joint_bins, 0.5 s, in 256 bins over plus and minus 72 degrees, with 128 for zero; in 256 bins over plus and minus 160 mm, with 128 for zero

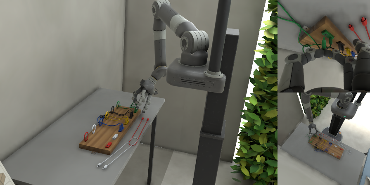R joints 47 65 -8 116 -78 -55 -78, 419 -199 87, 46 46 -76, -70 71 0, 0, tips 0 -11 158, 30 94 176, 0 7 161, -30 94 176. Torso joints 977. Base. Camera -93 1482 851, 26 -89 -37, -95 -30 6

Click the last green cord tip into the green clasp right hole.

128 131 129 127 130 129 125 1 128 128 128 128 128 128 128 128 128 128 128 128 128 128 128 128
